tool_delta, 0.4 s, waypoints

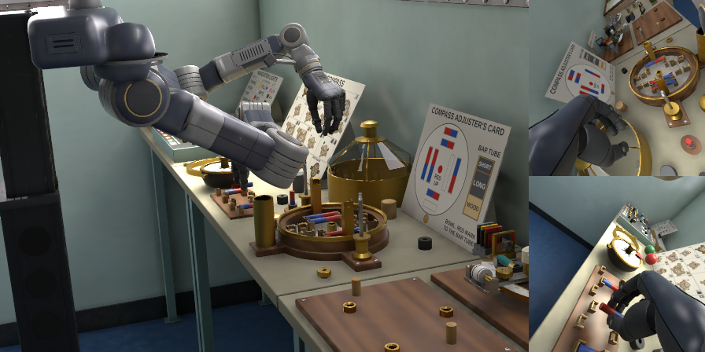R -86 522 1856, -3 99 12, -21 -12 97, 6, tips 15 36 124, 24 57 125, 6 58 125, -10 41 62, -21 40 56. L 119 395 1852, 0 100 0, -60 0 80, 16, tips 15 -31 125, 24 -62 125, 6 -62 125, -10 -40 66, -22 -39 59. Base. Camera 588, -2 26 96, 100 6 0

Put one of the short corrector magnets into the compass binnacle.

R485431448490493542494t502520493i498490496m500490496r500501496l500501497 L501499500500500500501t500500500i500500500m500501500r500500499l500500500 B500500500
